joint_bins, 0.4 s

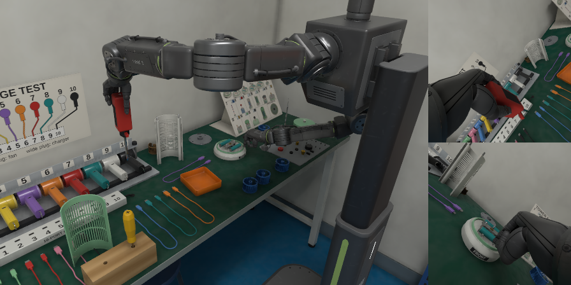R joints -4 11 -40 87 -64 -36 82, 455 -55 871, 50 2 -87, 86 4 50, 0, tips 18 37 67, 15 39 104, 5 37 63, -9 34 56, -19 32 50. L joints 37 100 -43 96 111 -48 -22, 448 514 1210, 0 0 -100, -96 27 0, 36, tips 13 -15 105, 18 -63 105, 4 -64 105, -10 -63 102, -23 -59 92. Torso joints 917. Base. Camera -360 953 1582, 62 -62 -48, -70 -72 2

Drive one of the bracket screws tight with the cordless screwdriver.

132 124 129 115 116 132 140 0 128 128 128 128 128 128 128 128 128 128 128 128 128 128 128 120 100 144 174 51 120 215 65 128 128 128 128 128 128 128 128 128 128 128 128 128 128 128 128 128 128 128
